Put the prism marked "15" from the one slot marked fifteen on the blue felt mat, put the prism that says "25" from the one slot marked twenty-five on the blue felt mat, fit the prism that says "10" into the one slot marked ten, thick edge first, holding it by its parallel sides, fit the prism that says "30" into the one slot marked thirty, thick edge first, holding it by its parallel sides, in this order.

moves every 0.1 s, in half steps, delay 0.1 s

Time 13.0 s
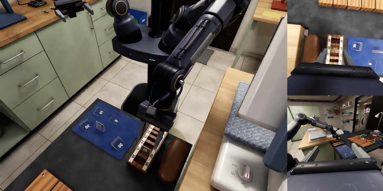C548 R431579429559507420420499441110e435519515 L501635316476588458414500551051e564553394

L500512498
L497526497
L494532493
L494530493
L494524493
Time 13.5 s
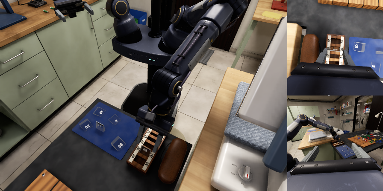C548 R431579429559507420420499441110e435519515 L500640314476588458414500551051e563555392

L497518495
L497508497500500498500
hold
L500498502500500500500
L502498501500500500460
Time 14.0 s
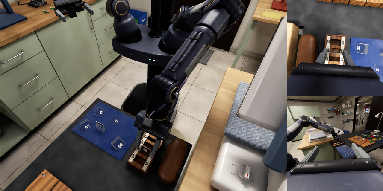C548 R431579429559507420420499441110e435519515 L499644313476588458414501551051e560558390

L502498501500500500460
L500498502500500500460
hold
hold
L500498502500500500462
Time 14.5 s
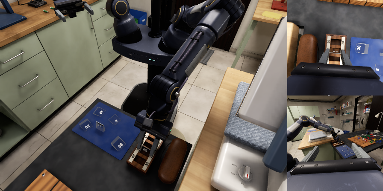C548 R431579429559507420420499441110e435519515 L500644313476588459414501550037e560558390

L500496502
L500486502
L500472502
L500462502
L500462502
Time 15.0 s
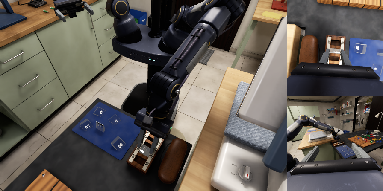C548 R431579429559507420420499441110e435519515 L499640313476588459414501550036e561557391

L500466500e509494504
L500472502
L502484501
L500494502
hold
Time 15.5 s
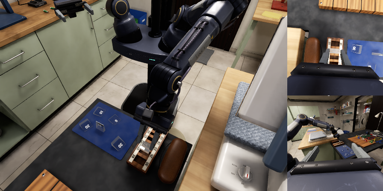C548 R431579429559507420420499441110e435518515 L500634313476588459414501550036e562554392

hold
L480500509
L457500517
L430500526
L415502531
L403502534
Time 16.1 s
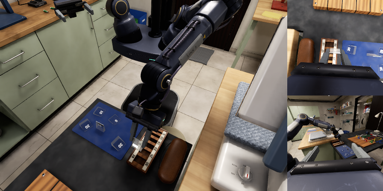C548 R431579429559507420420499441110e435518515 L491634316476588459414500550036e557554392

L400502537
L396502538
L402506537e430520501
L415518531
L430532526
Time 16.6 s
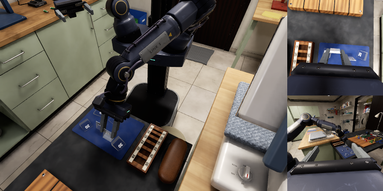C548 R431579429559507420420499441110e435518515 L465635325477588459414501550036e538556392

L460538514
L491536504
L502524501
L504512501500500502515
L502502501
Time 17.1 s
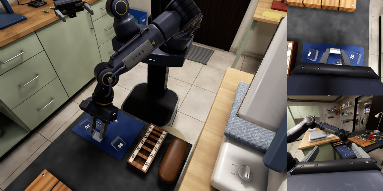C548 R431579429559507420420499441110e435518515 L455644328476588459414501550036e529562392

L502500501500500500500
hold
hold
hold
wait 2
L503476503
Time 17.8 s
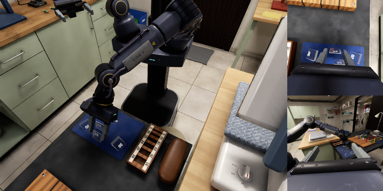C548 R431579429559507420420499441110e435518515 L455645328476588459414500550051e529562392

L504454507
L506450515507494502500
L508464523514486505500
L507478521520478505500
L504492517524474506500
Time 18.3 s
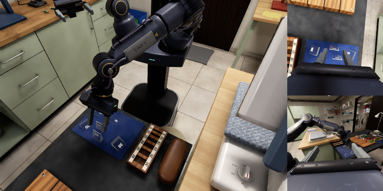C548 R431579429559507420420499441110e435518515 L456635331477590462411495544051e532557394

L501500514527472508500
L503500514525474508500
L504498517525474510500
L503500520525474510500
L503500520525472508500
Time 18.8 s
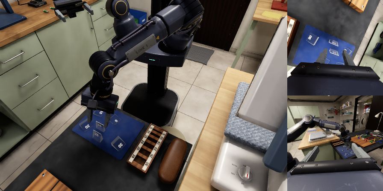C548 R431579429559507420420499441110e435518515 L456635335477595479404480518051e531559392

L503500520525472508500
L503500520525474510500
L502500518525474510500
L501500520527474508500
L501500522527472508500
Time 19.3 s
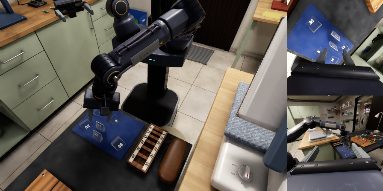C548 R431579429559507420420499441110e435518515 L457636340472596495405472488051e533562391

L503500520525472508500e514516488
L502500518525474508500
L501500520525474510500
L501498520525472510500
L501498520525472510500
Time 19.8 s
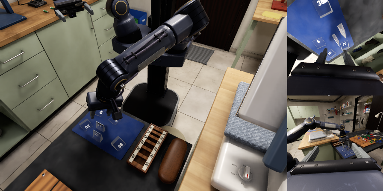C548 R431579429559507420420499441110e435519515 L456636345464593509414471458051e536565389

L500498518527474510500
L500498518527474508500
L500498518525474508500
L500498518525472510500
L500498518525472510500
